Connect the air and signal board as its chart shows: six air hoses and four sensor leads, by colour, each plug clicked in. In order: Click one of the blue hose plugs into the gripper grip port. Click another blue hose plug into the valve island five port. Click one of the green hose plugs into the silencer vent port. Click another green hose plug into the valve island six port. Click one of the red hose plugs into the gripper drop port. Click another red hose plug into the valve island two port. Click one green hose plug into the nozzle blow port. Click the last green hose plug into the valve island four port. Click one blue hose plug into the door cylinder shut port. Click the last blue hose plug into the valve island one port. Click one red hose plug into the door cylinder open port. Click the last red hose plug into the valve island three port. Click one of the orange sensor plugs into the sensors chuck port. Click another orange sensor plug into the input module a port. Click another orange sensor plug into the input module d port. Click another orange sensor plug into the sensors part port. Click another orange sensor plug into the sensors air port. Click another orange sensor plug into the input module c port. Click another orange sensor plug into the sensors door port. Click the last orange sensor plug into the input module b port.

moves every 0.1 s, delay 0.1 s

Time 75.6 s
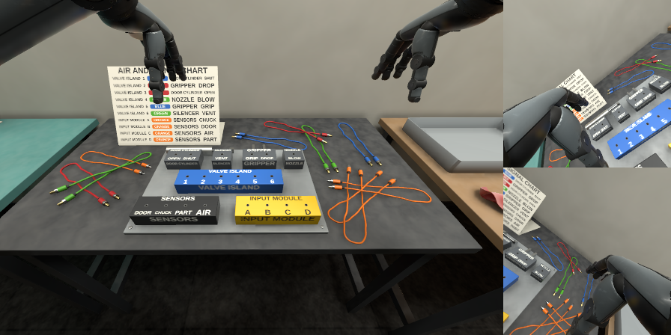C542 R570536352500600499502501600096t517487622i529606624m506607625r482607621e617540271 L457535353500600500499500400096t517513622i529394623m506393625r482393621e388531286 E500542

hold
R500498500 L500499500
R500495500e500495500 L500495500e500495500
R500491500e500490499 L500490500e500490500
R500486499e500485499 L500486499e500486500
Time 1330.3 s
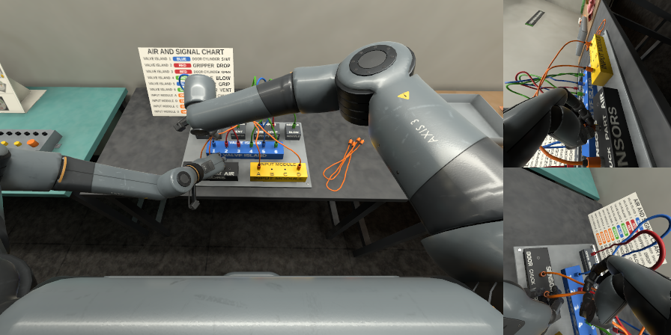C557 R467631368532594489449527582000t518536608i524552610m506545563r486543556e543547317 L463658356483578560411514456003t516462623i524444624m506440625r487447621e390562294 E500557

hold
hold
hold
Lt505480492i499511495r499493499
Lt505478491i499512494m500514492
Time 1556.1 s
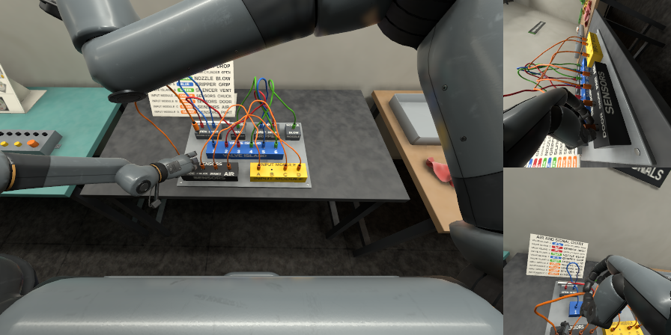C557 R447571356469594515544500590000t517537607i524551609m506545563r486542556e540513309 L437659357489578562408515465007t517466624i524442624m506442624r485423621e381556283 E500557

L500496496t500502499i500498499r500499500
R502500499 L501493492t500503500i500498500m500498500r500497500
R509503497499500500500 L503489486t500507500i501493501m500494500r499493500
R517506495 L504486479m500493500r500496500
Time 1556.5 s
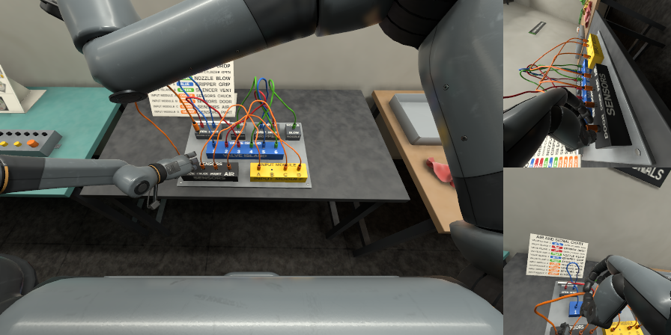C557 R448571356469594515544500590000t517537607i524551609m506545563r486542556e540513309 L437657355489578562408515465013t517468624i525440624m506438624r485422621e380555281 E500557

R521507495499500501500 L507484473501501500500r500499500
R523508495 L511484469502501500500i500498500m500498500r500502500
R529512493498499501500e529499500 L518486468504501501500i500499500r500504500
R536515492e536500499 L526489469505501502500i500499500m500501500r500504500
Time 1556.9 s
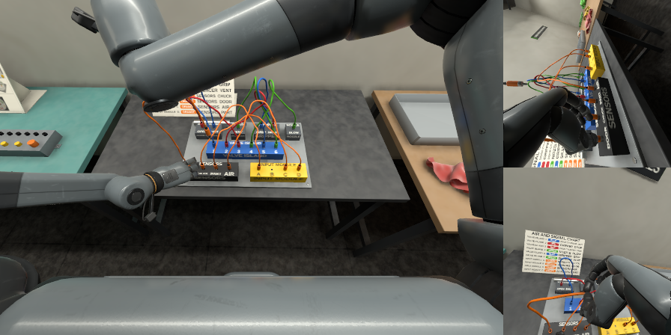C557 R457575353468594514544502590000t517537607i524551609m506545563r486542556e549514310 L440651343490577563407515466024t517474624i525434625m506432624r484420621e376551273 E500557

R540518492498499500500e538503499 L537493476505502502500r500505500e503510505
R540521492497499500500e537505498 L546496483504502502500r500505500e508517517
R538523493497499501500e535507496 L550499489502502502500r500505500e513523525
R536524494e534509495 L551501492501502502500r500505500e518525528
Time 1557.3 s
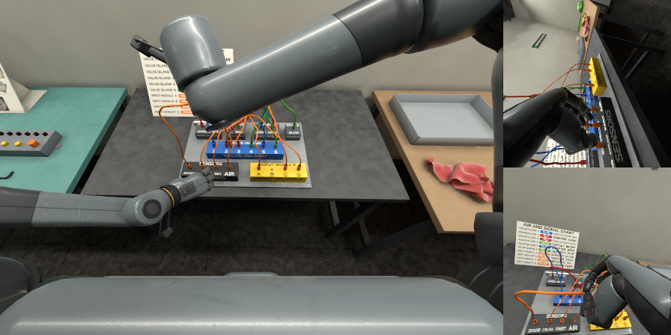C557 R474583349467594510542505591000t517537608i524551609m506545563r486542556e565515310 L457648333489573568406514469024t517474624i525433625m506433624r485426621e376555275 E500557

R534526494498499500500e532511495 L551501493500502502500r500504500e522525530
R533528494498499500500e530512494 L550501493500502502500r500504500e526525531
R531529495498500501500e527514494 L548501493500502502500r500503500e528524529
R528530495498500501500e524515494 L547501494499502502500e530522526
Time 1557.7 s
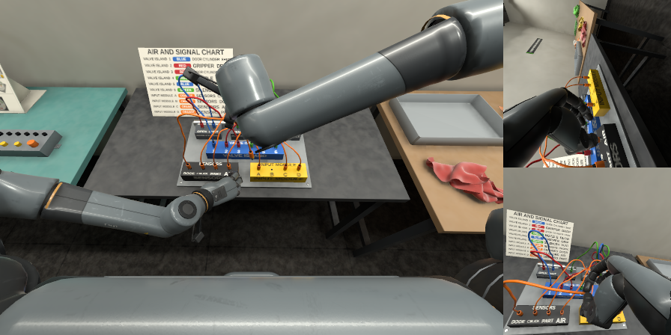C557 R489594346466594507541508591000t517537608i524551609m506545563r486542556e579519307 L479649330488573568405511472024t517474624i525433625m506433624r485431621e386566287 E500557

R525531496498499501500e520515495 L545501495499502502500e532520524
R522531497498499500500 L544501496500502502500e534518523
R518530498498499500500 L542501496500502502500e534517520
R514529498 L541501495499502502500e534516516
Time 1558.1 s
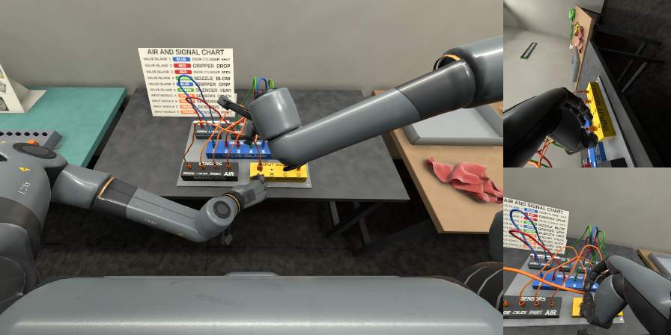C557 R499608345465593504540511591000t517537607i524551609m506545563r486542556e588526305 L499650328487573567404507474024t517474624i525433625m506433624r486432621e400575298 E500557

R511527499499500501500 L534500496499502501500e529512512
R508526499499500501500 L525500497e522508508
R505523501 L513500498500501500500
R502519503
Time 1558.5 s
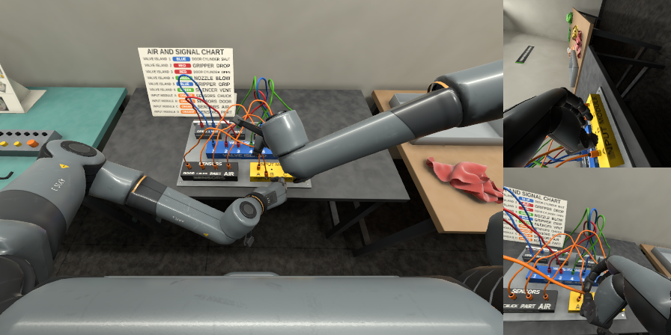C557 R503620344464593503539513591000t517537607i524551609m506545563r486542556e591533304 L512650326488573567403505476024t517474624i525433625m506433624r486432621e413580304 E500557

R500515505
R500512507
R501508510
R501506512
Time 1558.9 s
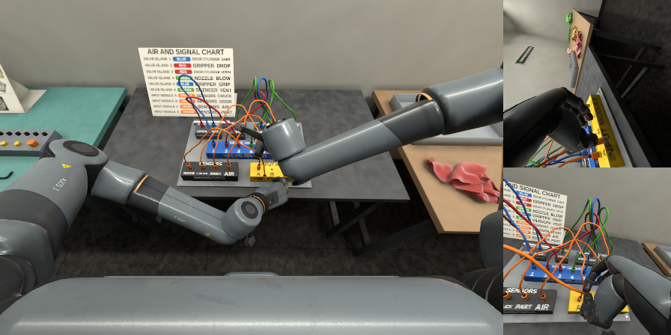C557 R504626347464593502539513591000t517537607i524551609m506545563r486542556e591537306 L512650326488573567403505477024t517474624i525433625m506433624r486432621e414581304 E500557

R500503513
R500501513 L500500501
R499500511e497497502 L500499507
R500500509e496496502 L500497514
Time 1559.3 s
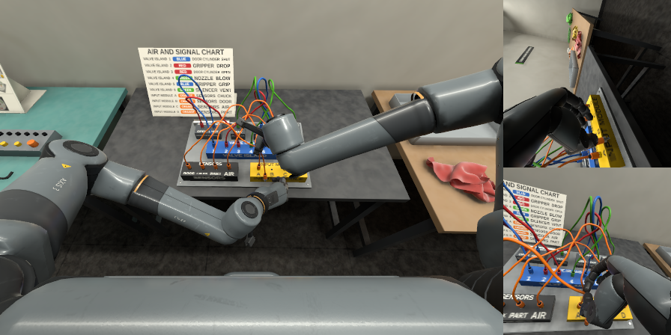C557 R504628352464593503539513591000t517537607i524551609m506545563r486542556e590539307 L512650327488573567403505477024t517474624i525433625m506433624r486432621e414581304 E500557

R500500507 L500496517
R500500505 L500496516
R500500502 L501497513
L501498510
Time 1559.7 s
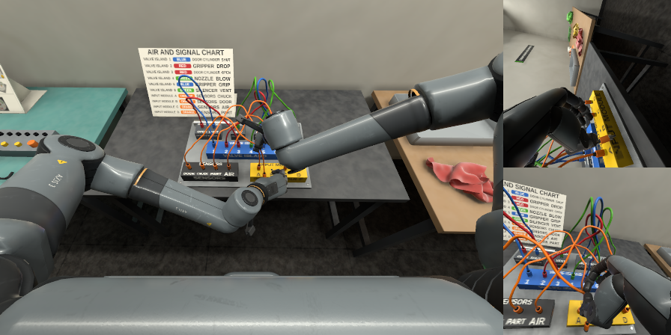C557 R504628355464593503539513591000t517537607i524551609m506545563r486542556e588538307 L512649334488573567403505477024t517474624i525433625m506433624r486432621e414578305 E500557

L500499505
hold
hold
hold
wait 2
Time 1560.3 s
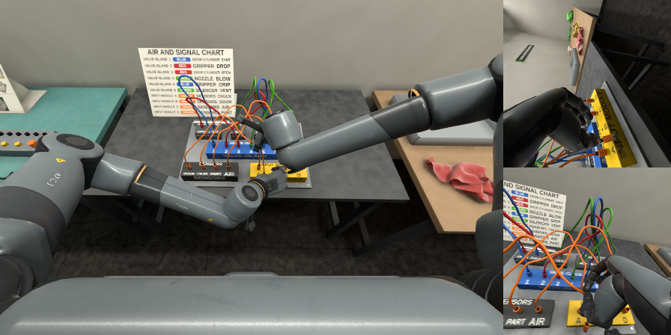C557 R504628355464593503539513591000t517537607i524551609m506545563r486542556e588538307 L513649336488573567403505477024t517474624i525433625m506433624r486432621e414578305 E500557

R500500499
hold
hold
hold
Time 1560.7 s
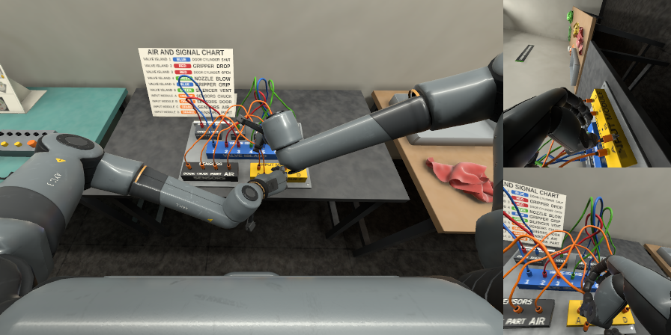C557 R504628355464593503539513591000t517537607i524551609m506545563r486542556e588538307 L512649336488573567403505477024t517474624i525433625m506433624r486432621e414578305 E500557

L497505505497500500500
L495511510494500499500
L494513513492500499500
L494513512492500499500
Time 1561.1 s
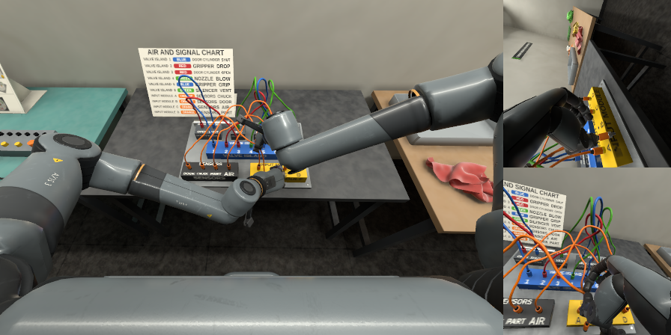C557 R504628355464593503539513591000t517537607i524551609m506545563r486542556e588538307 L511652338488577562403504476024t517474624i525433625m506433624r486432621e413577305 E500557

L495510510494500498500
L497507507495500499500
L498504503
hold
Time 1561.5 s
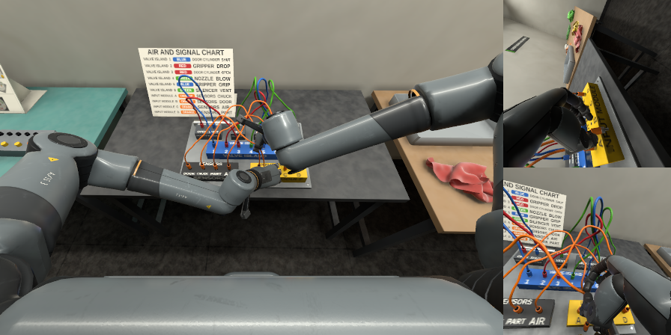C557 R504628355464593503539513591000t517537607i524551609m506545563r486542556e588538307 L509656342489583555403504476024t517474624i525433625m506433624r486432621e412576305 E500557

hold
hold
L500503503498499499500
L499507506496499499500
L499508507496500500500
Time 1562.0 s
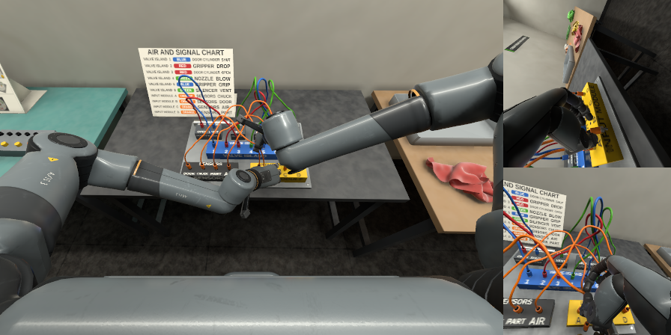C557 R504628355464593503539513591000t517537608i524551609m506545563r486542556e588538307 L509657343489583554403504475024t517474624i525433625m506433624r486432621e412577305 E500557

L500507508496500500500
L500506506496500500500
L500505504497500500500
L500503502
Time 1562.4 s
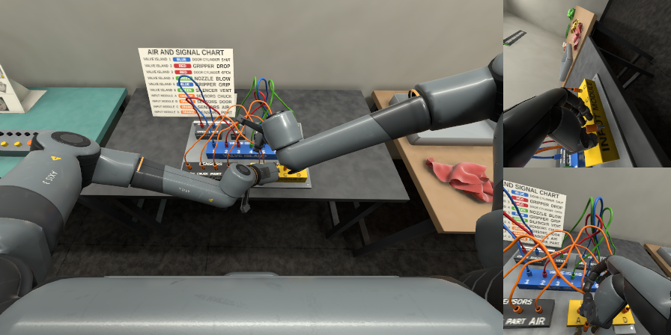C557 R504628355464593503539513591000t517537608i524551609m506545563r486542556e588538307 L509660346489587549403502475024t517474624i525433625m506433624r486432621e413576306 E500557

hold
hold
hold
Lt500494499i500505500m500504500r500505500
hold
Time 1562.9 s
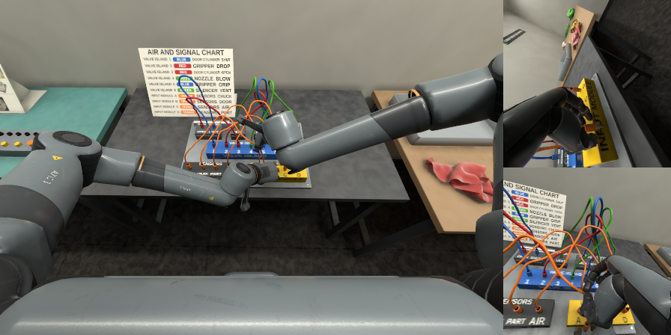C557 R504628355464593503539513591000t517537608i524551609m506545563r486542556e588538307 L509661346489587548403502475024t517474624i525433625m506433624r486432621e414576306 E500557

Li500505500m500504500
Lt500496500i500505500m500505500r500505500
Li500505500r500505500
Lt500497500i500505500m500505500
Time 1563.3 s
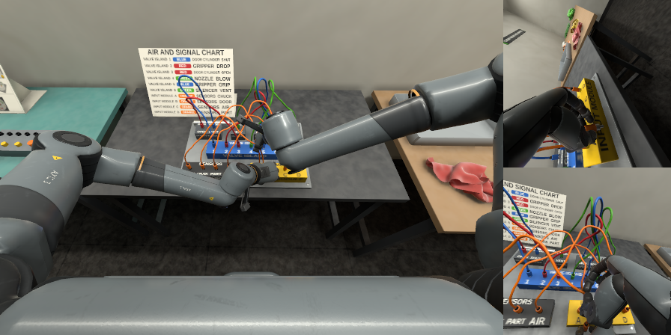C557 R504628355464593503539513591000t517537608i524551609m506545563r486542556e588538307 L509661346489587548403502475012t517467623i525440625m506438624r486439621e414576306 E500557

Lt500497500i499506500m500505500r500505500
Lt500501500i499505500m500499500r500505500
Lt499500500i500504500m500501500r500505500
Lt501486496i499507497m500505498r500505500
